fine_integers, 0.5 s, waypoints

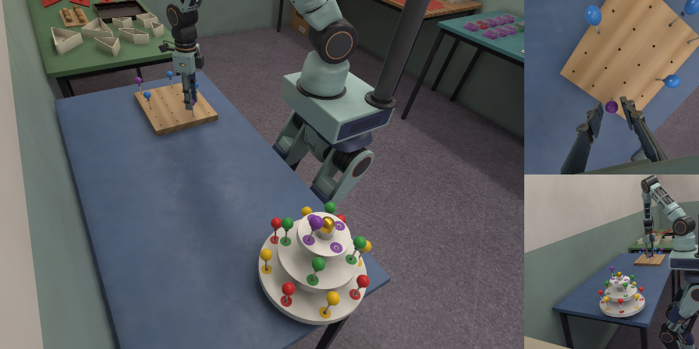R 333 -299 92, 0 0 -100, -61 -79 0, 40. Base. Camera 648 637 701, -40 -59 -70, -86 51 7
33326,-29873,9192,29724,-10052,-27,4041,0,0,0

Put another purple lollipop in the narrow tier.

33312,-29899,9194,29720,-10049,-10,1926,-8,-1,0
